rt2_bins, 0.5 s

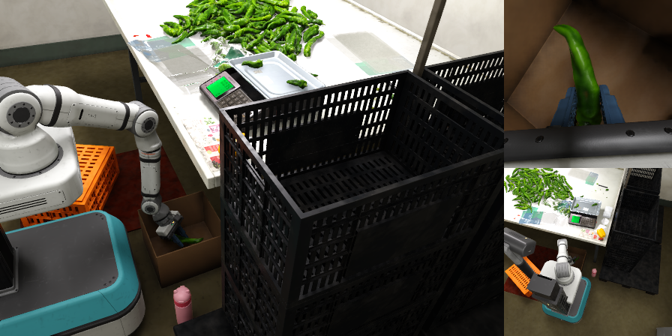R 461 97 68, 41 -24 -88, -72 -68 -15, 29. Camera 234 -1014 1378, 33 70 -64, 92 -40 4

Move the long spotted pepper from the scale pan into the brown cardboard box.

0 125 129 122 132 135 133 196
